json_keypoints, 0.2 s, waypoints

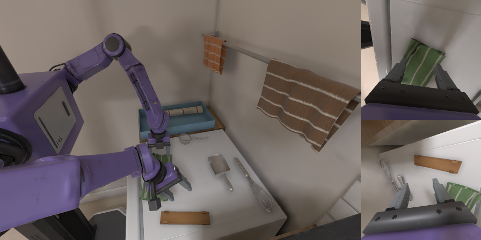R 485 -219 134, 50 1 -87, -87 -1 -50, 60. L 439 42 52, -7 0 -100, 100 0 -7, 72. Base. Camera 430 -536 644, 16 81 -57, 98 -22 -2
{"right": {"points": [424.9, -219.7, 238.5, 519.2, -218.4, 154.3, 450.1, -219.0, 114.6]}, "left": {"points": [447.8, 42.7, 171.6, 485.3, 42.4, 48.7, 393.7, 42.5, 55.0]}, "base": [0.0, 0.0, 0.000]}

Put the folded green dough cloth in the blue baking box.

{"right": {"points": [424.9, -219.2, 238.3, 519.3, -217.9, 154.2, 450.1, -218.5, 114.4]}, "left": {"points": [447.0, 42.7, 170.6, 482.2, 29.9, 48.2, 397.7, 56.8, 53.3]}, "base": [-0.1, 0.0, -0.001]}
